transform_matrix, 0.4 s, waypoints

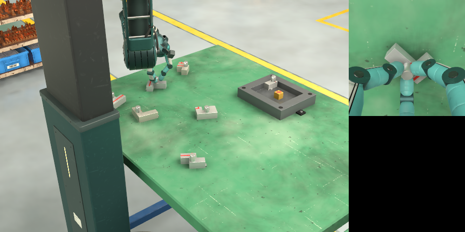R 289 242 40, 0 0 -100, -88 48 0, 10, tips 0 -13 152, 12 7 152, -11 7 152. Base. Camera -546 -998 806, 50 69 -53, 80 -60 -2
matrix: -0.481 -0.877 -0.001 0.289 -0.877 0.481 -0.001 0.242 0.001 0.000 -1.000 0.040; gripper: 0.010; thumb: 0.000 -0.013 0.152; index: 0.012 0.007 0.152; middle: -0.011 0.007 0.152
base: 0.000 0.000 0.000

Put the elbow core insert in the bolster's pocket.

matrix: -0.697 -0.716 0.032 0.317 -0.712 0.697 0.088 0.235 -0.085 0.039 -0.996 0.090; gripper: 0.011; thumb: 0.000 0.009 0.139; index: -0.016 -0.009 0.131; middle: 0.016 -0.008 0.131
